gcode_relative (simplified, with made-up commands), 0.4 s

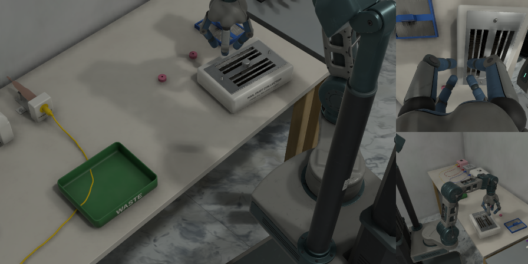R 515 -3 110, 1 0 -100, -76 65 0, 39, tips 0 -29 157, 29 0 157, 0 29 157, -29 0 157. Camera -535 851 1290, 53 -39 -75, -58 -81 1

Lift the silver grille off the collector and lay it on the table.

G91 G1 X-52.3 Y-18.8 Z4.7 A0.0 B0.1 C-1.6 S39.7
